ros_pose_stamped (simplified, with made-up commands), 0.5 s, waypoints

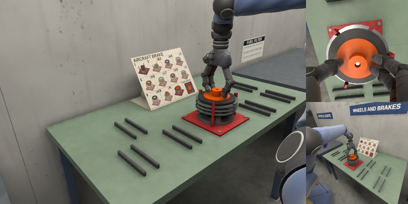R 336 -681 139, 0 0 -100, 75 -66 0, 61, tips 0 -42 176, 15 43 178, -15 40 178. Base. Camera 243 291 513, 34 -85 -41, -94 -35 -4
pose: {position: {x: 0.3355, y: -0.6814, z: 0.1392}, orientation: {x: -0.910, y: -0.414, z: 0.000, w: 0.002}}
gripper: {position: 0.0614}
thumb: {thumb_x: 0.0000, thumb_y: -0.0423, thumb_z: 0.1763}
index: {index_x: 0.0152, index_y: 0.0429, index_z: 0.1778}
middle: {middle_x: -0.0152, middle_y: 0.0403, middle_z: 0.1782}
base: {forward: 0.0000, left: 0.0000, turn_left: 0.000}

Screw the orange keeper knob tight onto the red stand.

pose: {position: {x: 0.3355, y: -0.6809, z: 0.2034}, orientation: {x: -0.910, y: -0.414, z: 0.000, w: 0.002}}
thumb: {thumb_x: 0.0000, thumb_y: -0.0432, thumb_z: 0.1763}
index: {index_x: 0.0152, index_y: 0.0413, index_z: 0.1778}
middle: {middle_x: -0.0152, middle_y: 0.0411, middle_z: 0.1781}
base: {forward: 0.0000, left: 0.0001, turn_left: 0.000}
